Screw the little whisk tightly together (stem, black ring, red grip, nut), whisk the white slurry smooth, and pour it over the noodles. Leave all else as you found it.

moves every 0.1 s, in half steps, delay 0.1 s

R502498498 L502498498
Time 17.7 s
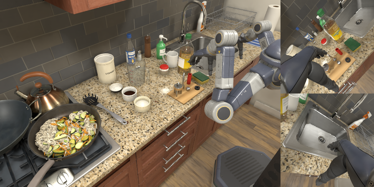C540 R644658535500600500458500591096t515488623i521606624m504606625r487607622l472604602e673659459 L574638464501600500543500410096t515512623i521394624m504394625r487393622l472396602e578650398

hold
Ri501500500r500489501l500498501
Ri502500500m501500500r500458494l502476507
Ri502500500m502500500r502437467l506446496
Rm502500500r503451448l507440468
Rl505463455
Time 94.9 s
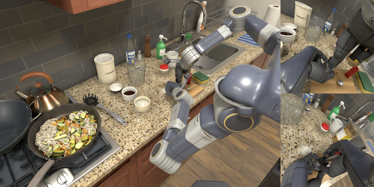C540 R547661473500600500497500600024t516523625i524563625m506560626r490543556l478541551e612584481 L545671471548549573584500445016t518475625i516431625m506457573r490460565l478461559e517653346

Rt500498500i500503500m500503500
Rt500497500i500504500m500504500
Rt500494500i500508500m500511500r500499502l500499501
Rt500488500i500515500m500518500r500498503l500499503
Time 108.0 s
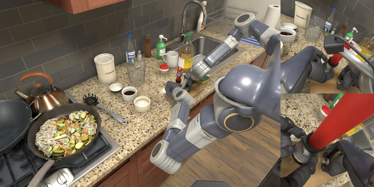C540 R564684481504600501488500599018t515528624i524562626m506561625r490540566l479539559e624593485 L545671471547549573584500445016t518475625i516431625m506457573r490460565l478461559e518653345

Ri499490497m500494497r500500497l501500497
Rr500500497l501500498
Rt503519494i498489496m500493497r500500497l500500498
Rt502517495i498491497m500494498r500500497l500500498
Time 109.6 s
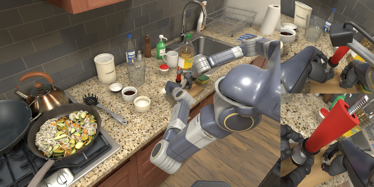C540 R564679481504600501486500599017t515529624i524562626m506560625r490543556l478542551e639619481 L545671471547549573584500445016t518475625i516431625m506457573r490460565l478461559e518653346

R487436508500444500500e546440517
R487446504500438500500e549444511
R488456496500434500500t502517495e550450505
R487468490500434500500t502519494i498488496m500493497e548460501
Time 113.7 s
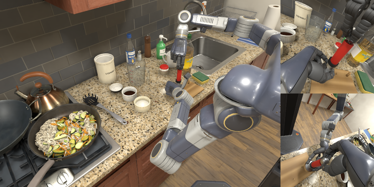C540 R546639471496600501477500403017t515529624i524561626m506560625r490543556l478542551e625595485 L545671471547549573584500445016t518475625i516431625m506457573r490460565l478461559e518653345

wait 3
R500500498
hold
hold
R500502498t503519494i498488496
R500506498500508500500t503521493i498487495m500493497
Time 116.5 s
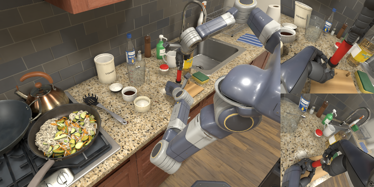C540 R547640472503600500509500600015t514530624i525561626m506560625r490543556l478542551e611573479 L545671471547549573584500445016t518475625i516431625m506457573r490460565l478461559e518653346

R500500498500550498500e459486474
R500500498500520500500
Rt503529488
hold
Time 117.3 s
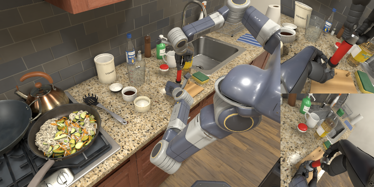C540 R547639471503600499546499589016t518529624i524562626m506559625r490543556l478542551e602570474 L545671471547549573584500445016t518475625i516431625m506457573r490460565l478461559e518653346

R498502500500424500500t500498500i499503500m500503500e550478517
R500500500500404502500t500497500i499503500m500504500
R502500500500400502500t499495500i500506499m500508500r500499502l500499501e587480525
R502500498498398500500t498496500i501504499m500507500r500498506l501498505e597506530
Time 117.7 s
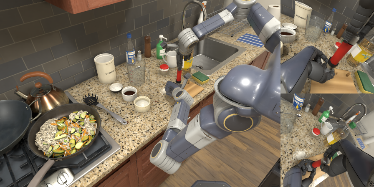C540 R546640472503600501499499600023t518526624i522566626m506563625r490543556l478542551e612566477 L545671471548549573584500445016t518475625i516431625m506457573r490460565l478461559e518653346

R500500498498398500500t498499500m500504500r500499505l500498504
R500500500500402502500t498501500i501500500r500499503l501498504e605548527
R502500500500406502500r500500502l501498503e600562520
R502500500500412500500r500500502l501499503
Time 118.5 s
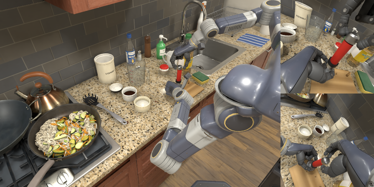C540 R546640471500600502401500516030t515524624i523570625m506569625r490541564l479539558e648580485 L545671471547549573584501445016t518475625i516431625m506457573r490460565l478461559e518653346

R502500500500426498500e489542505 Le504498501
R500500498500418500500r500499501l500501501
R500500498500410500500e449550505
R500500498500404500500
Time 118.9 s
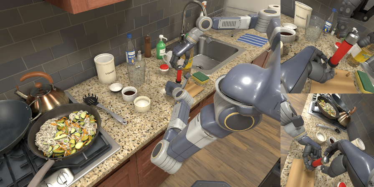C540 R546640472500600501408500460030t515524624i523570625m506569625r490541566l479539559e646591486 L545671471547549573584501445016t518475625i516431625m506457573r490460565l478461559e518653345

R500500498500400498500e411514500
R500500498500398498500
R500500498500398498500e395490485
R500500498500408498500
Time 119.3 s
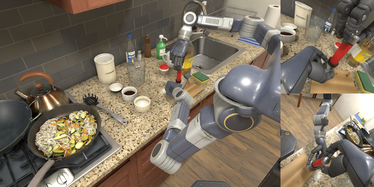C540 R546640472499600500460500408030t515524624i523570625m506569625r490540566l479539560e629596486 L545671471547549573584500445016t518475625i516431625m506457573r490460565l478461559e518653345

R500498500502424498500
R502498498502452500500
R502500498502480500500
hold
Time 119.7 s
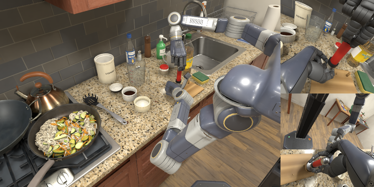C540 R546640471500600499515500401030t515524624i523570625m506569625r490540566l479539560e612594482 L545671471548549573584500445016t518475625i516431625m506457573r490460565l478461559e518653345

R502500500
Rt500502500i500498500m500499500
Rt500505500i500495500m500495500
R502500500500502500500i500495500
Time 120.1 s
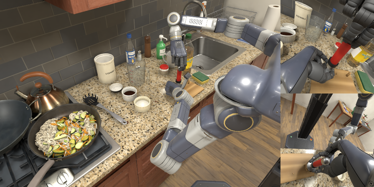C540 R546640472500600500517500401029t516525624i523569625m506569625r490540566l479539560e612593482 L545671471547549573584500445016t518475625i516431625m506457573r490460565l478461559e518653345

R502500500500504500500t499504500i500495500m500495500
R500500498500504500500t499500500i500495500m500495500
R500500498500508500500t500499500i500497500m500495500
R500500498500512500500t501509498i500496499m500497499r500500499l500500499
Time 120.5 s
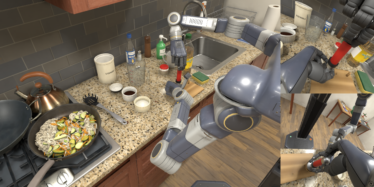C540 R546640472500600500515500401021t515528625i524564626m506564626r490540566l479539560e612594482 L545671471547549573584500445016t518475625i516431625m506457573r490460565l478461559e518653345

R502500500500540500500t502521493i499492497m500494496r500500497l500500497e535500513
R502500500500576500500t504531488i498487495m500489494l501500497
R504500499500594500500m499488494r500500497e596510520
R504498499500600502500i497485495m499486494r500500497l501501498
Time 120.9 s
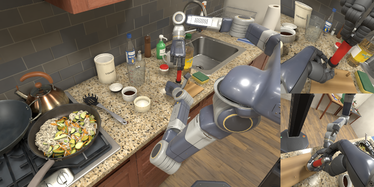C540 R546640472500600501482501402017t514530624i524562625m506563625r490540564l479539557e621595484 L545671471548549573584500445016t518475625i516431625m506457573r490460565l478461559e518654346

R502498498500602502500r500500497l500500498e600496506
R500498498500600502500r500500497l500500498
R500498498500594500500m500487494r500500497l500500498e569464498
R500498498500586500500e547432495
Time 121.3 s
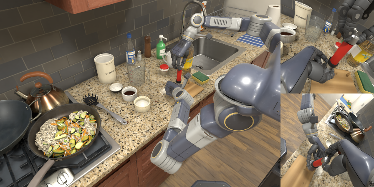C540 R547640472500600500419500441016t514531624i523563626m505562625r490540560l479540555e642594486 L545671471547549573584500445016t518475625i516431625m506457573r490460565l478461559e518653345

R500498498502580500500i498484494r500501498l500501498e527412492
R503498496502574500500
R503500496500568502500e497460493
R500500498500568500500r499501499l500501499e484508502
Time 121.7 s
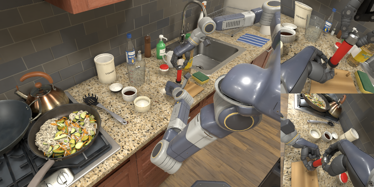C540 R547640472500600500400500499016t514531624i524563625m506562625r491541558l479541552e649577484 L545671471547549573584500445016t518475625i516431625m506457573r490460565l478461559e518653345

R500498498500576500500e469526508
R500498498500584500500
R500500498502590498500t505528489r500501499
R500500498502598498500e402484496
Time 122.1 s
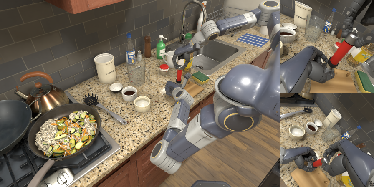C540 R547640471499600499415500553016t514531624i524562625m506562625r490541557l478542551e643579485 L546671471547549573584500445016t518475625i516431625m506457573r490460565l478461559e518653345

R498498498500602498500
R498498498500602498500e387498482
R500500498502602498500
R500500498502600498500e398480463
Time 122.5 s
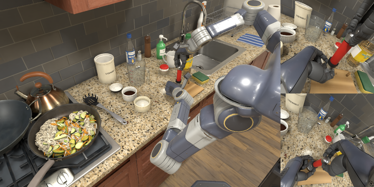C540 R547640471499600499474501596016t515531624i524562625m506562625r490542556l478542551e622577483 L545671471548549573584500445016t518475625i516431625m506457573r490460565l478461559e518653346

R500500498500590498500e419452458
R500498498500576498500e435462460
R500498498500548498500
hold
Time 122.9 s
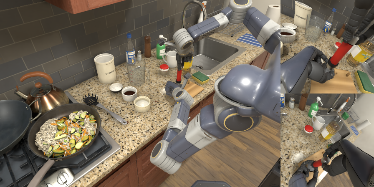C540 R546640471499600501540500592016t515531624i524562625m506562625r490542556l478542551e605571476 L545671471548549573584500445016t518475625i516431625m506457573r490460565l478461559e518653346

hold
R502498498500494500500t505524491i498486495m500489495r500501500e502492498
R502498498500484500500t502510497i499494498m500496498
R502498498500450500500t499500500i500501500m500501500r500499500
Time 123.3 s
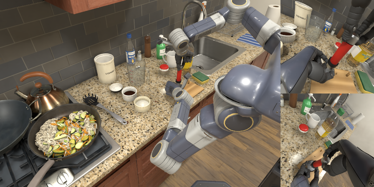C540 R546640471500600501545500589016t515531624i524563625m506562625r490542556l478542551e603570475 L545671471547549573584500445016t518475625i516431625m506457573r490460565l478461559e518653345

R502498498500416500500t498498500i499502500m500502500r500499500e562476521
R502498498500402500500t499497500i500502500m500503500
R502498498500400500500t500496500i500503500m500504500e590484523
R503498496500398500500t500496500i500504499m500505500r500500503l500499501e603516529
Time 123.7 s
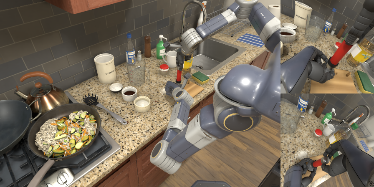C540 R547640471500600500493500600022t515529624i524566626m506565625r490542556l478542551e615566479 L545671471547549573584500445016t518475625i516431625m506457573r490460565l478461559e518653345

R502498498500400500500m500504500r500499504l501497503
R502500500500404500500i500501500m500502500l501498505e602544521
R502500500500410500500r500499506l500499503
R502500500498418500500l500500502
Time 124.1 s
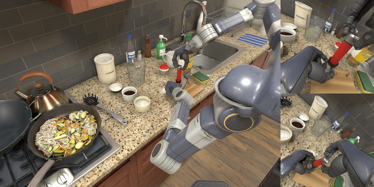C540 R547640471500600501426500567030t515525624i524570625m506570625r490541560l479539554e637571484 L545671471547549573584500445016t518475625i516431625m506457573r490460565l478461559e518653345

R500498500500426500500r500500504l500500502
R500498502500428502500
R500500502500428500500r500500501l500500502
R500500502500428500500r500500501
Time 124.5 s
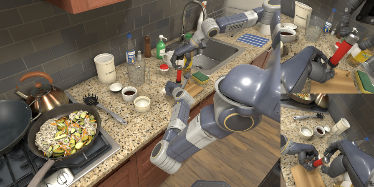C540 R547640471500600500401500515030t515525624i524569625m506570625r490540565l478539557e649579485 L545671471547549573584501445016t518475625i516431625m506457573r490460565l478461559e518653345

R500500500500426500500l501500502e487558506 Le500500502
R500500498500416500500
R500500498500406500500e445548504
R500502498502402500500
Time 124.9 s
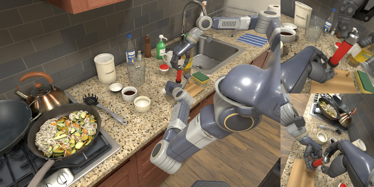C540 R547640471500600500409500458030t515525624i524569625m506570625r490540566l479539559e646592486 L545671471547549573584501445016t518475625i516431625m506457573r490460565l478461559e518653345

R500502500502400500500e409510499
R500500498500398498500
R498498500502398500500
R498498500502410500500e402486480
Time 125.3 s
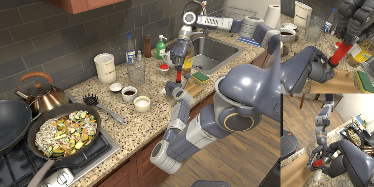C540 R547640471500600500463500407030t515525624i524569625m506570625r490540566l479539560e628596486 L545671471547549573584500445016t518475625i516431625m506457573r490460565l478461559e518653345

R500498498502428498500
R502498498502458498500
R502500500500484500500
hold
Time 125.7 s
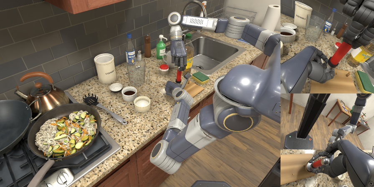C540 R547640471500600500515500401030t515525624i524569625m506570625r490540566l479539560e612594482 L545671471548549573584500445016t518475625i516431625m506457573r490460565l478461559e518653345

hold
R502500498502502500500t500502501i500496500m500497501
R500500498502504500500t500504501i500494500m500496501
R500500500500504500500t500504500m500495500
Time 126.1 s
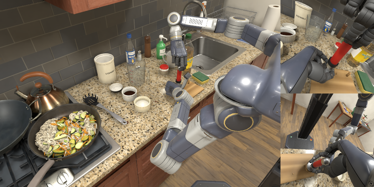C540 R547640471500600500517500401029t515525624i524568626m506569625r490540566l479539560e612594482 L545671471547549573584500445016t518475625i516431625m506457573r490460565l478461559e518653345

R502500500500504500500t500506500i499494500m500494500
R502500498500508500500t500505500i500494500m500494500
R500498498500520500500t501500500i500494500m500499500e513496506
R500500498500554500500t501508498i499497499m500496498
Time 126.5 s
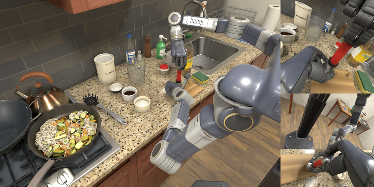C540 R547640472500600500513500401019t514529625i524561626m506564626r490540566l479539560e613594482 L545671471547549573584500445016t518475625i516431625m506457573r490460565l478461559e518653345

R502502500500590500500t502520494i498493497m500491496r500500497l500500498e592514521
R502500500500606500500t504530489i497488495m499486494
R502500500500608500500t504530487i497486494m499485493r500500497l501500497e602500510
R500498498500606502500t504529488r500500497
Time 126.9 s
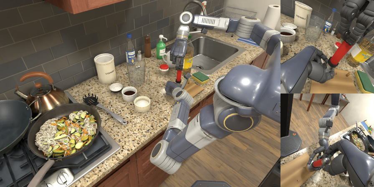C540 R547640471501600501455501410016t514530624i524560626m506563626r490540564l479539558e630596486 L545671471547549573584500445016t518475625i516431625m506457573r490460565l478461559e518653345

R500498498500602502500r500500497l501500497e581464499
R500498498500592502500r500500497e555438496
R500498498500582502500r500500497l500500498e533422493 Le500498502
R500498500502576502500r500500497l500500498
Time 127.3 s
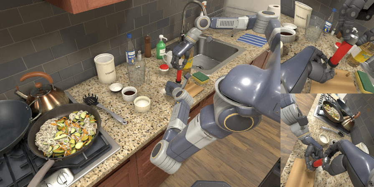C540 R547640471500600500406500466015t514531624i524561625m505563626r491540561l480539555e647588486 L545671471547549573584500445016t518475625i516431625m506457573r490460565l478461559e518653345

R500498498500572500500e495438491
R500500498500568500500e484478498
R500500500500568500500i498485494r499501499l500501499e475500503
R500498500498576500500
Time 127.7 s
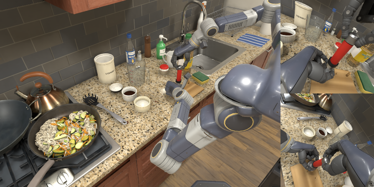C540 R547640471500600501402500520015t514532624i524561625m505563626r491540558l479539553e648576484 L545671471548549573584500445016t518475625i516431625m506457573r490460565l478461559e518653346

R500498500500584500500
R500498500500590500500r500501499l500501499
R498498500500600500500e398486492
R500500500500606500500
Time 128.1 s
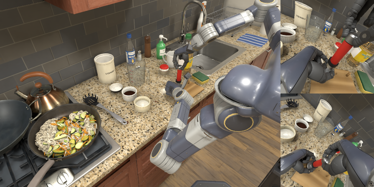C540 R547640471500600500432500573015t514532624i525560625m505563625r490541557l479540552e636574484 L546671471547549573584501445016t518475625i516431625m506457573r490460565l478461559e518653346

R500498500500608500500t504527489r500502499l500501499e392504479
R502498500500604500500
R502500498500590498500e421494471
R504498499500566498500e444472470
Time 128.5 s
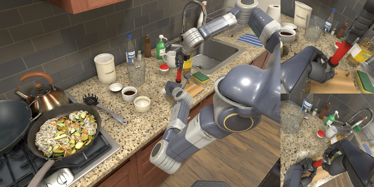C540 R546640472499600500505500600015t514532624i525560625m505563625r490543556l478542551e613575480 L545671471548549573584500445016t518475625i516431625m506457573r490460565l478461559e518653346

R504498501502534500500
hold
hold
hold
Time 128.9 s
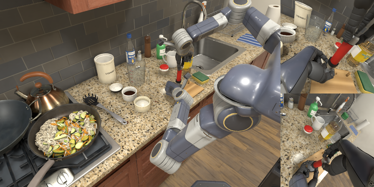C540 R546640472500600501535499594015t514532624i525560625m505563625r490543556l478542551e606572476 L545671471548549573584500445016t518475625i516431625m506457573r490460565l478461559e518653346

R502498498498494500500t502517494i497491497m500491496
R502498498498482500500t500503499i500498499m500498499
R502498500500448500500t500499500i500501500m500501500e535482509
R502498500500410500500t499498500i500502500m500503500
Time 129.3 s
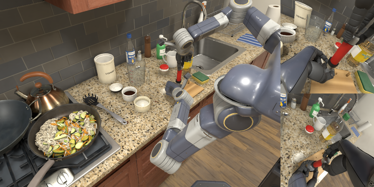C540 R546640472500600500529500596016t515530624i525561625m505563625r490543556l478542551e607571477 L545671471548549573584500445016t518475625i516431625m506457573r490460565l478461559e518653345

R502498498500394500500t499498500i500503500m500504500e595482526
R502498498500392500500t499495500i500507500m500506500r500499501l500499501
R502500498500392500500t500495500i499507500m501503500r500499502e613528526
R500500498500394502500t500497500i499504500r500498506l500499504
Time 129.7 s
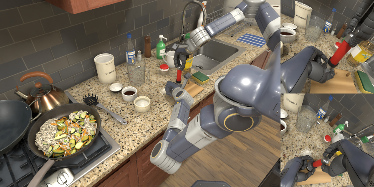C540 R546640472501600500457500590025t514527624i525565625m505568625r490543556l478542551e625568482 L545671471547549573584501445016t518475625i516431625m506457573r490460565l478461559e518653346

R500498500500406502500r500499504l501497505
R500498498500420502500l501498506
R498498498500426502500r500498503
R498498500500428502500t501501500r500498503l500501503
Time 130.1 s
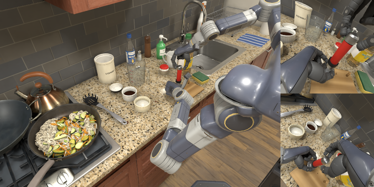C540 R547640471501600500408501540031t514524624i524569625m506569625r490541561l479539556e645575484 L545671471547549573584501445016t518475625i516431625m506457573r490460565l478461559e518653345

R500500502500430500500r500499503l500500502
R502500500500428500500e503544505
R502500498500422500500r500501501
R500498498500416500500r500501501e465554507
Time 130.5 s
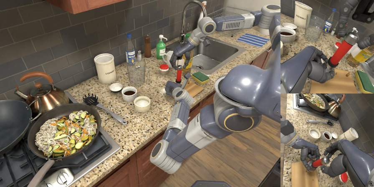C540 R547640472500600500401500487030t515524624i524569625m506569625r490539564l478539559e649584485 L545671471547549573584501445016t518475625i516431625m506457573r490460565l478461559e518653346

R500500498500410500500r500501501
R500500498502400500500e421530503
R500500498502392500500
R500500498500390500500e388502490
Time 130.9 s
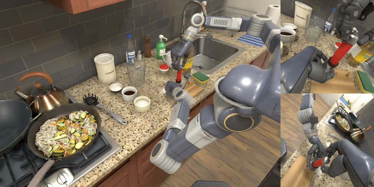C540 R547640472500600500432500427030t515524624i524569625m506569625r490540566l478539560e638594486 L545671471547549573584501445016t518475625i516431625m506457573r490460565l478461559e518653346

R500500498500396498500
R500498500502410498500e406482477
R500498500502432500500 L500508498
R502500498502466500500
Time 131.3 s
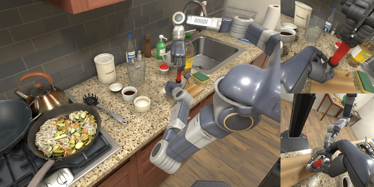C540 R547640472500600499502499400030t515524624i524569625m506569625r490540566l478539560e616594483 L545671471548549573584500445016t518475625i516431625m506457573r490460565l478461559e518653345

hold
hold
hold
Rt500505500i499495500m500495500
